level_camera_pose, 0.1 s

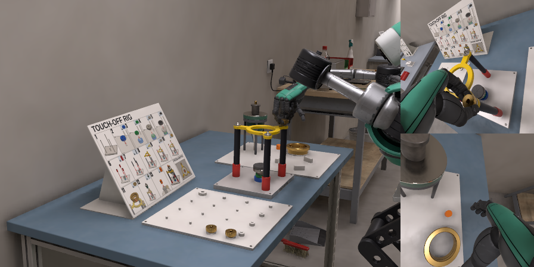R 399 464 2108, 15 95 -29, -43 33 84, 96, tips 15 -25 116, 21 119 116, 4 120 117, -12 120 114, -28 115 94. L 298 374 1738, -1 100 -1, 96 1 29, 19, tips 21 -30 124, 16 -66 125, 2 -61 124, -10 -40 60, -21 -39 55. Base. Camera 587, 0 24 97, 100 -1 0
R600616777515595471457533584096t500500500i500500500m500500500r500500500l500500500 L574593684499600499596501529019t500500500i500500500m500500500r500500500l500500500 B500500500

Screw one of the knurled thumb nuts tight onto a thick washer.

Rt500499500l499501499 L574593684499600499599501517001t498454474i504530487m503520489r500499497l500500499
